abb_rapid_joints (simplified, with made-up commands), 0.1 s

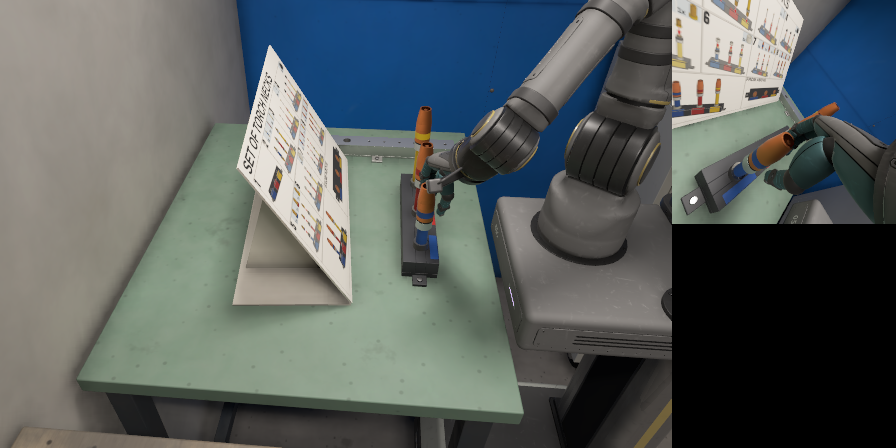R joints -53 -15 -20 146 -49 71 131, 301 9 132, 3 -8 -100, 34 -94 9, 32, tips 12 18 104, 19 63 105, 5 62 105. Torso joints 569. Base. Camera 399 669 627, 7 -76 -64, -100 -9 0
MoveAbsJ [-53.5,-15.4,-19.9,146.3,-49.2,70.6,131.4], v10, fine, tool0;
g_MoveTo 31.9;
Set_thumb [11.8,18.1,104.0];
Set_index [19.3,62.6,105.3];
Set_middle [5.1,62.4,104.7];
Set_torso [568.8];
Set_base [0.0,0.0,0.0];

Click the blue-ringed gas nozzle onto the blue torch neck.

MoveAbsJ [-53.5,-15.9,-19.8,146.7,-49.1,71.0,131.3], v30, fine, tool0;
g_MoveTo 44.2;
Set_thumb [12.8,11.1,105.0];
Set_index [20.3,65.6,105.3];
Set_middle [5.5,65.9,105.0];
Set_base [-0.1,-0.2,0.0];
